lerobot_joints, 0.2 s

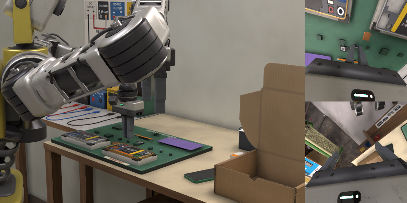R joints 124 55 -89 125 -57 101 -106, 300 -190 288, 0 0 -100, 0 100 0, 110. L joints 105 83 -121 109 86 -74 58, 360 415 41, 0 0 -100, -53 85 0, 11. Torso joints 372. Base. Camera 50 -1222 521, 23 95 -21, 97 -23 0
{"right_j1.pos": 123.7, "right_j2.pos": 55.0, "right_j3.pos": -89.4, "right_j4.pos": 125.3, "right_j5.pos": -57.4, "right_j6.pos": 101.2, "right_j7.pos": -106.2, "right_grip.pos": 100, "left_j1.pos": 105.0, "left_j2.pos": 83.5, "left_j3.pos": -121.0, "left_j4.pos": 109.0, "left_j5.pos": 86.4, "left_j6.pos": -74.4, "left_j7.pos": 57.8, "left_grip.pos": 10, "t1.pos": 372.4, "forward.pos": 0.0, "left.pos": 0.0, "turn_left.pos": 0.0}

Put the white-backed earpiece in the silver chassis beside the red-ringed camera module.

{"right_j1.pos": 123.8, "right_j2.pos": 55.0, "right_j3.pos": -89.3, "right_j4.pos": 125.4, "right_j5.pos": -57.4, "right_j6.pos": 101.2, "right_j7.pos": -106.2, "right_grip.pos": 100, "left_j1.pos": 106.6, "left_j2.pos": 86.0, "left_j3.pos": -119.4, "left_j4.pos": 110.6, "left_j5.pos": 86.6, "left_j6.pos": -77.6, "left_j7.pos": 57.0, "left_grip.pos": 8, "t1.pos": 372.4, "forward.pos": -0.1, "left.pos": 0.0, "turn_left.pos": 0.0}
